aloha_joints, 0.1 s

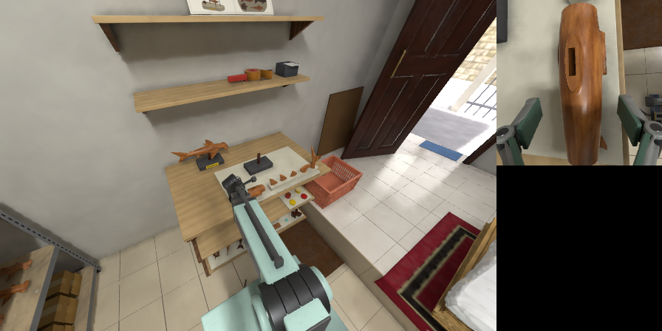R joints 7 80 19 19 -30 -65 -84, 589 -168 88, 23 -49 -84, -97 -1 -25, 84. Torso joints 680. Base. Camera 28 130 877, 65 -36 -67, -48 -88 0
[0.116, 1.390, 0.019, 0.019, -0.529, -1.128, -1.462, 0.87, 0.680, 0.000, 0.000, 0.000]

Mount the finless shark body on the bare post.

[0.136, 1.353, 0.024, 0.024, -0.533, -1.086, -1.459, 0.87, 0.680, 0.000, 0.000, 0.000]
